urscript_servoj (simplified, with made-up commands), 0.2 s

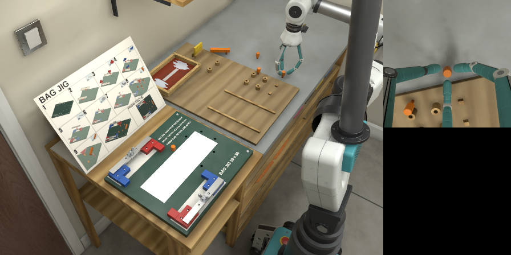R joints 101 104 -81 107 -88 97 52, 374 -532 37, 0 0 -100, -67 75 0, 26, tips 0 -19 199, 17 10 199, -16 10 199. Torso joints 195. Base. Camera 56 705 1004, 36 -57 -73, -85 -53 -1
servoj([1.7572, 1.8102, -1.4180, 1.8713, -1.5314, 1.6914, 0.9063])
rq_move(218)
set_thumb([0.000, -0.019, 0.199])
set_index([0.017, 0.010, 0.199])
set_middle([-0.016, 0.010, 0.199])
set_torso([0.195])
set_base([0.000, 0.000, 0.0000])

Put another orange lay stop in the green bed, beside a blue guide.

servoj([1.7498, 1.8132, -1.4269, 1.8754, -1.5338, 1.6748, 0.9078])
set_thumb([0.000, -0.018, 0.199])
set_index([0.016, 0.009, 0.199])
set_middle([-0.017, 0.010, 0.199])
set_base([0.000, 0.000, 0.0001])
